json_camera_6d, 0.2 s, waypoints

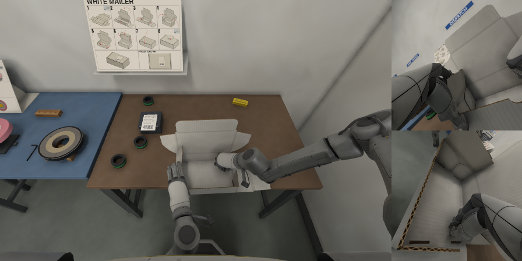R 135 182 829, 13 43 89, -92 -28 27, 0, tips 16 35 136, 24 48 134, 6 49 132, -11 54 130. L -61 200 704, -11 -7 99, 25 96 10, 104, tips 9 9 133, 25 -115 134, 6 -111 135, -11 -112 131. Base. Head 0 52. Camera 781, 0 -62 -78
{"right": {"position": [0.135, 0.182, 0.829], "rotation": [-0.367, 0.856, -0.363, -0.921, -0.279, 0.273], "gripper": 0.000, "thumb": [0.016, 0.035, 0.136], "index": [0.024, 0.048, 0.134], "middle": [0.006, 0.049, 0.132], "ring": [-0.011, 0.054, 0.130]}, "left": {"position": [-0.061, 0.200, 0.704], "rotation": [0.961, -0.262, 0.087, 0.253, 0.962, 0.099], "gripper": 0.104, "thumb": [0.009, 0.009, 0.133], "index": [0.025, -0.115, 0.134], "middle": [0.006, -0.111, 0.135], "ring": [-0.011, -0.112, 0.131]}, "base": [0.000, 0.000, 0.000], "head": [0.000, 0.899]}

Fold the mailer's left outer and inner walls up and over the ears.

{"right": {"position": [0.134, 0.195, 0.841], "rotation": [-0.370, 0.853, -0.368, -0.922, -0.289, 0.257], "gripper": 0.001, "thumb": [0.021, 0.072, 0.120], "index": [0.020, 0.034, 0.126], "middle": [0.006, 0.046, 0.131], "ring": [-0.011, 0.054, 0.129]}, "left": {"position": [-0.044, 0.202, 0.712], "rotation": [0.974, -0.185, 0.130, 0.182, 0.983, 0.034], "gripper": 0.102, "thumb": [0.010, 0.005, 0.134], "index": [0.026, -0.119, 0.131], "middle": [0.006, -0.111, 0.135], "ring": [-0.012, -0.112, 0.131]}, "base": [0.000, -0.001, -0.001], "head": [-0.001, 0.899]}
